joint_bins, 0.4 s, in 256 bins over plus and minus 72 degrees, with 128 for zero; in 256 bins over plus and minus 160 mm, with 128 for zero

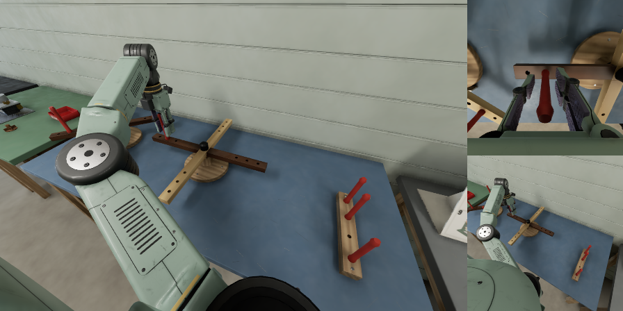R joints -77 105 82 52 83 105 22, 642 497 140, 0 0 -100, 1 -100 0, 38. Torso joints 587. Base. Head 23 42. Camera 233 33 503, 68 29 -67, 39 -92 0

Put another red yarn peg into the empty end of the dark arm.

130 131 127 124 127 130 130 81 128 128 128 128 128 128
